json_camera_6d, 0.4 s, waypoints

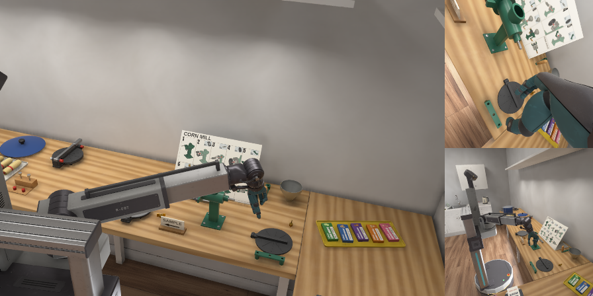R 141 261 1673, 24 96 15, -5 -14 99, 51, tips 15 15 122, 24 81 123, 7 81 122, -9 32 78, -18 32 70. Base. Camera 1285, 5 -86 -51
{"arm": {"position": [0.141, 0.261, 1.673], "rotation": [-0.971, 0.240, -0.010, -0.046, -0.144, 0.988], "gripper": 0.051, "thumb": [0.015, 0.015, 0.122], "index": [0.024, 0.081, 0.123], "middle": [0.007, 0.081, 0.122], "ring": [-0.009, 0.032, 0.078], "little": [-0.018, 0.032, 0.070]}, "base": [0.000, 0.000, 0.000]}

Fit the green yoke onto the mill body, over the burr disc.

{"arm": {"position": [0.191, 0.366, 1.689], "rotation": [-0.981, -0.079, 0.176, 0.193, -0.418, 0.888], "gripper": 0.051, "thumb": [0.015, 0.015, 0.122], "index": [0.024, 0.080, 0.123], "middle": [0.007, 0.081, 0.122], "ring": [-0.009, 0.031, 0.078], "little": [-0.018, 0.032, 0.070]}, "base": [0.000, 0.000, 0.000]}
